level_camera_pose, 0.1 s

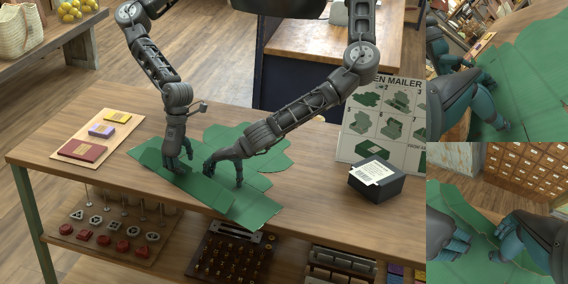R -77 882 1161, 30 93 20, -47 33 -82, 40, tips 15 19 124, 21 74 125, 4 74 128, -12 74 121. L 45 919 1140, -6 99 -8, 83 1 -55, 85, tips 14 5 124, 21 -96 125, 4 -95 125, -12 -96 122. Base. Camera 1776, 1 57 82, 100 -1 0
R481721540530593520453533418040t500500500i500500500m500500500r500500500 L511730535494599492583501445085t500500500i500500500m500500500r500500500 B500500500

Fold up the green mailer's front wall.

R481722541532592522453536419030t500505500i500495500m500493498r500495500 L512731536494599492583501445082t501496500i499501500
